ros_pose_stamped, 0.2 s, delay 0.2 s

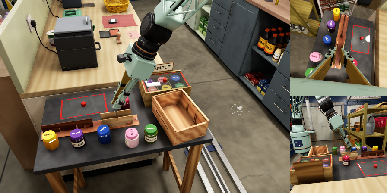R 697 696 135, 1 45 -89, 100 6 4, 16. Base. Camera 7 737 740, 75 -17 -64, -22 -98 0
pose: {position: {x: 0.6974, y: 0.6959, z: 0.1345}, orientation: {x: -0.665, y: -0.710, z: -0.173, w: 0.155}}
gripper: {position: 0.0158}
base: {forward: 0.0000, left: 0.0000, turn_left: 0.000}

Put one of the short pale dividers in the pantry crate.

pose: {position: {x: 0.6888, y: 0.6849, z: 0.1277}, orientation: {x: -0.690, y: -0.685, z: -0.167, w: 0.163}}
base: {forward: 0.0001, left: -0.0001, turn_left: 0.000}
